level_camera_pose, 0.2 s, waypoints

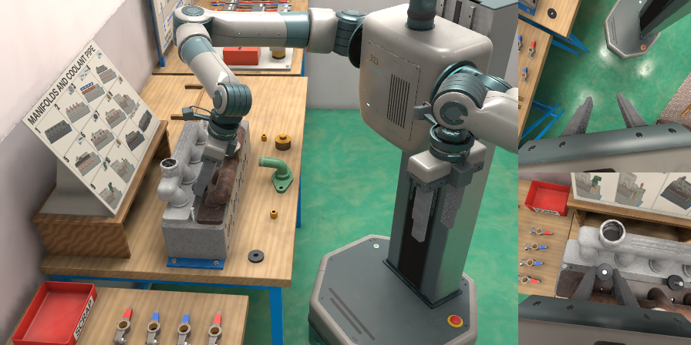R -180 821 1052, -37 93 4, 10 0 100, 38. L 286 681 726, 0 100 0, 88 0 47, 58. Base. Camera 970, -3 60 80, 100 4 0
R455705513463593504510500600038 L571670431500600500588500547058 B500500500

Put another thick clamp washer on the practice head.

R455707513463593504510500600001
